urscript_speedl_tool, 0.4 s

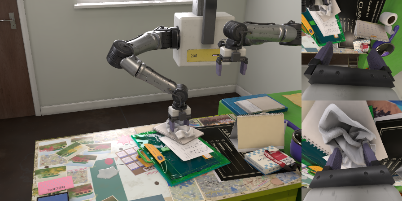R 135 742 1345, 0 100 0, 96 0 28, 59. L 339 442 1285, 0 100 0, 99 0 11, 94. Base. Camera 1549, 0 41 91, 100 0 0

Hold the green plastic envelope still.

speedl(in_tool([0.000, 0.000, 0.000, 0.00, 0.00, 0.00]), a=5) # right
rq_move(133) # right
speedl(in_tool([0.000, 0.000, 0.000, 0.00, 0.00, 0.00]), a=5) # left
rq_move(0) # left
set_base([0.000, 0.000, 0.000])
